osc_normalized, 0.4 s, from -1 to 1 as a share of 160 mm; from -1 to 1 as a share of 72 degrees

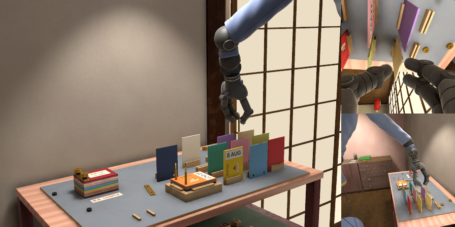R 392 -956 205, -12 -39 -91, 80 -59 15, 18, tips 0 -21 177, 15 20 178, -15 19 178. Base. Camera 377 673 552, 17 -97 -20, -99 -17 -2

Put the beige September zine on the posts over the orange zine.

[-0.049, -0.233, -0.199, 0.011, 0.125, -0.109, 0.76, 0.000, 0.000, 0.000, 0.000, 0.000, 0.000, 0.000, 0.000, 0.000, 0.000, 0.000, 0.000]
